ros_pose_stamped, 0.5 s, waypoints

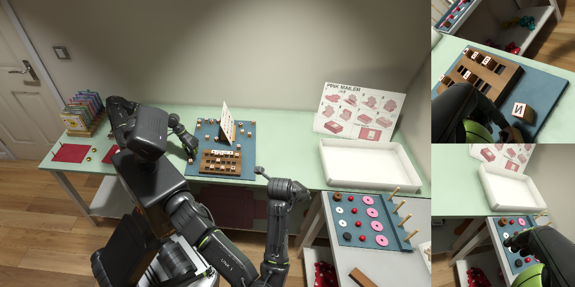R 359 -374 291, 0 0 -100, 100 0 0, 96, tips 15 -12 123, 21 106 124, 4 106 125, -13 107 122, -28 104 102. L 328 234 40, 0 1 -100, -34 94 1, 7, tips 15 -30 124, 16 -60 125, 6 -44 72, -9 -40 63, -21 -39 57. Base. Camera -138 -607 1107, 42 55 -72, 78 -62 -2
right_pose: {position: {x: 0.3594, y: -0.3742, z: 0.2913}, orientation: {x: -0.707, y: -0.707, z: 0.000, w: 0.001}}
right_gripper: {position: 0.0960}
right_thumb: {thumb_x: 0.0149, thumb_y: -0.0120, thumb_z: 0.1231}
right_index: {index_x: 0.0211, index_y: 0.1056, index_z: 0.1242}
right_middle: {middle_x: 0.0039, middle_y: 0.1063, middle_z: 0.1253}
right_ring: {ring_x: -0.0126, ring_y: 0.1067, ring_z: 0.1216}
right_little: {little_x: -0.0282, little_y: 0.1043, little_z: 0.1022}
left_pose: {position: {x: 0.3282, y: 0.2343, z: 0.0404}, orientation: {x: -0.175, y: 0.985, z: 0.004, w: 0.001}}
left_gripper: {position: 0.0066}
left_thumb: {thumb_x: 0.0152, thumb_y: -0.0303, thumb_z: 0.1240}
left_index: {index_x: 0.0156, index_y: -0.0602, index_z: 0.1252}
left_middle: {middle_x: 0.0064, middle_y: -0.0435, middle_z: 0.0718}
left_ring: {ring_x: -0.0094, ring_y: -0.0399, ring_z: 0.0630}
left_little: {little_x: -0.0212, little_y: -0.0391, little_z: 0.0570}
base: {forward: 0.0000, left: 0.0000, turn_left: 0.000}

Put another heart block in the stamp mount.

right_pose: {position: {x: 0.3587, y: -0.3739, z: 0.2916}, orientation: {x: -0.707, y: -0.707, z: 0.000, w: 0.001}}
left_pose: {position: {x: 0.3434, y: 0.2072, z: 0.0912}, orientation: {x: -0.238, y: 0.971, z: 0.012, w: -0.018}}
left_gripper: {position: 0.0000}
left_thumb: {thumb_x: 0.0162, thumb_y: -0.0437, thumb_z: 0.1201}
left_index: {index_x: 0.0175, index_y: -0.0475, index_z: 0.1207}
left_middle: {middle_x: 0.0065, middle_y: -0.0437, middle_z: 0.0665}
left_ring: {ring_x: -0.0099, ring_y: -0.0406, ring_z: 0.0580}
left_little: {little_x: -0.0207, little_y: -0.0391, little_z: 0.0537}
base: {forward: 0.0001, left: 0.0000, turn_left: 0.000}
